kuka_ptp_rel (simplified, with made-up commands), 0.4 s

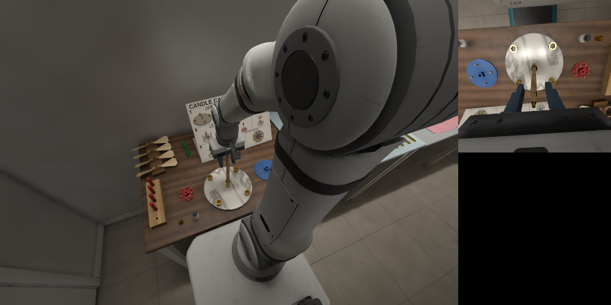R joints 1 -4 141 0 43 -2, 351 -5 206, -1 0 -100, -2 100 0, 38. Torso joints 522. Base. Camera -5 123 728, 59 -22 -78, -36 -93 0

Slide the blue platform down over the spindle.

PTP_REL {A1 0.30, A2 -4.73, A3 -4.40, A4 -0.18, A5 9.40, A6 -0.18}
